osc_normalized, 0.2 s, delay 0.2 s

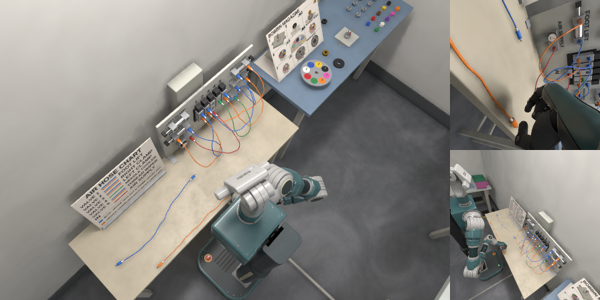R 218 -194 39, 0 -57 -82, 100 -5 3, 8, tips 17 30 107, 18 64 108, 6 43 74, -10 40 66, -21 39 60. Base. Camera -30 269 1702, 23 -31 -92, -73 -68 4

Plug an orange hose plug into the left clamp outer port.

[0.005, -0.001, -0.001, 0.000, 0.000, 0.000, 0.83, 0.000, 0.000, 0.000, 0.000, 0.000, 0.000, 0.000, 0.000, 0.000, 0.000, 0.000, 0.000, 0.000, 0.000, 0.000, 0.000, 0.000, 0.000]
